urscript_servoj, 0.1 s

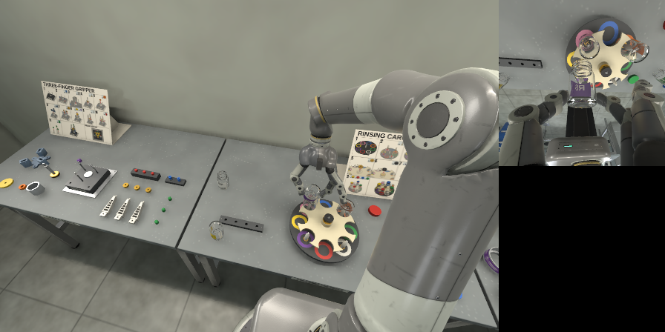R joints 6 24 22 105 -35 84 82, 487 77 244, -29 -10 -95, 8 -99 8, 44, tips 0 -35 175, 30 101 174, 0 33 178, -30 96 176. Torso joints 747. Base. Camera 16 177 854, 64 17 -75, 25 -97 0
servoj([0.1087, 0.4122, 0.3788, 1.8386, -0.6044, 1.4714, 1.4280])
rq_move(181)
set_thumb([0.000, -0.035, 0.175])
set_index([0.030, 0.101, 0.174])
set_middle([0.000, 0.033, 0.178])
set_ring([-0.030, 0.096, 0.176])
set_torso([0.747])
set_base([0.000, 0.000, 0.0000])

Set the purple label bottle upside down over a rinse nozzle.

servoj([0.1734, 0.4799, 0.3374, 1.8318, -0.4986, 1.5965, 1.4920])
rq_move(206)
set_thumb([0.000, -0.014, 0.169])
set_index([0.030, 0.107, 0.170])
set_middle([0.000, 0.000, 0.166])
set_ring([-0.030, 0.095, 0.176])
